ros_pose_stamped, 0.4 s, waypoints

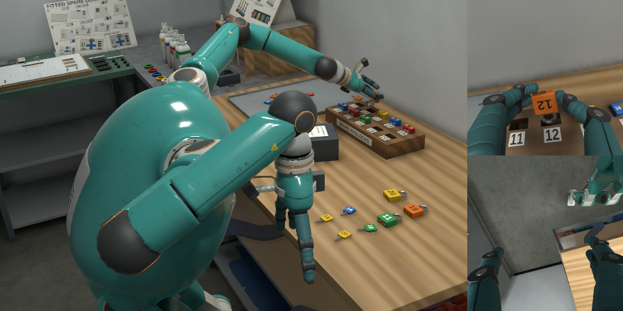R 203 -464 254, 0 0 -100, 0 100 0, 126, tips 0 -75 146, 12 74 147, -12 74 147. L 713 496 114, 81 24 -53, 13 -96 -23, 28, tips 0 23 145, 12 -18 145, -12 -26 147. Base. Camera 25 -1228 818, 10 89 -45, 99 -15 -8
right_pose: {position: {x: 0.2026, y: -0.4640, z: 0.2539}, orientation: {x: 0.000, y: -1.000, z: 0.000, w: 0.000}}
right_gripper: {position: 0.1261}
right_thumb: {thumb_x: 0.0000, thumb_y: -0.0749, thumb_z: 0.1456}
right_index: {index_x: 0.0115, index_y: 0.0737, index_z: 0.1467}
right_middle: {middle_x: -0.0115, middle_y: 0.0736, middle_z: 0.1467}
left_pose: {position: {x: 0.7129, y: 0.4960, z: 0.1141}, orientation: {x: -0.875, y: -0.004, z: -0.466, w: 0.135}}
left_gripper: {position: 0.0283}
left_thumb: {thumb_x: 0.0000, thumb_y: 0.0234, thumb_z: 0.1453}
left_index: {index_x: 0.0115, index_y: -0.0182, index_z: 0.1448}
left_middle: {middle_x: -0.0115, middle_y: -0.0257, middle_z: 0.1474}
base: {forward: 0.0000, left: 0.0000, turn_left: 0.000}

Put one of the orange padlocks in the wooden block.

right_pose: {position: {x: 0.2024, y: -0.4641, z: 0.2539}, orientation: {x: 0.000, y: -1.000, z: 0.000, w: 0.000}}
left_pose: {position: {x: 0.7125, y: 0.4958, z: 0.0933}, orientation: {x: -0.874, y: -0.008, z: -0.464, w: 0.142}}
left_gripper: {position: 0.0138}
left_thumb: {thumb_x: 0.0000, thumb_y: 0.0171, thumb_z: 0.1435}
left_index: {index_x: 0.0115, index_y: -0.0179, index_z: 0.1447}
left_middle: {middle_x: -0.0115, middle_y: -0.0147, middle_z: 0.1446}
